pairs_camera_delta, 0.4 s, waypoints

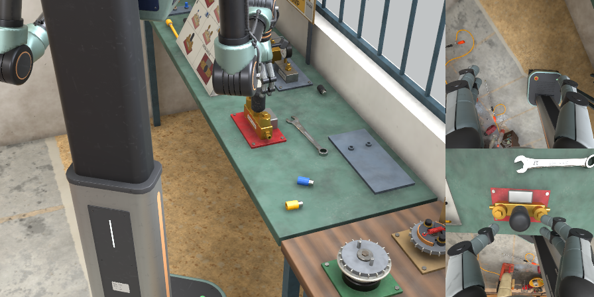R 104 -183 1758, 1 81 59, 41 54 -74, 69, tips 0 -44 145, 12 42 146, -12 42 147. L -408 -265 1809, 0 63 78, 97 20 -16, 126, tips 0 75 145, 12 -74 147, -12 -74 147. Base. Camera 1043, -1 -81 -59

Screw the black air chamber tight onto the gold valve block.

R: position x=+10 y=-40 z=-64 rotation rx=-0.1 ry=+0.0 rz=+0.0 grip=+2 thumb thumb_x=+0 thumb_y=-1 thumb_z=+0 index index_x=+0 index_y=+1 index_z=+0 middle middle_x=+0 middle_y=+1 middle_z=+0 | L: position x=+0 y=+0 z=+0 | base forward=+0 left=+0 turn_left=+0.0
